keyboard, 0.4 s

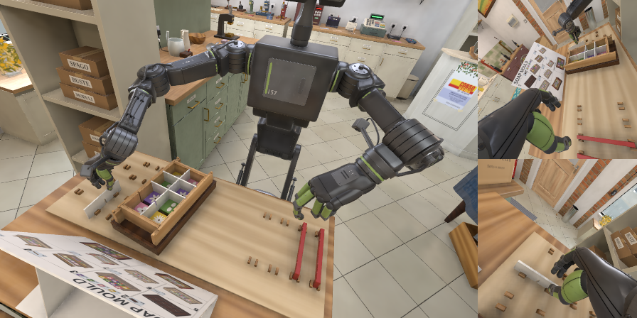R -370 568 502, 0 100 1, -94 0 34, 18, tips 14 30 125, 24 63 126, 6 64 125, -10 40 66, -21 39 59. L 212 396 319, 0 100 0, 99 0 17, 60, tips 15 -9 125, 24 -84 125, 6 -84 126, -10 -40 66, -21 -39 59. Base. Camera 647, 6 64 77, 99 -10 0

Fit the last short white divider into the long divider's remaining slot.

R> f24 x7 thumb 1 6 0 index 0 -6 0 middle 0 -5 -1
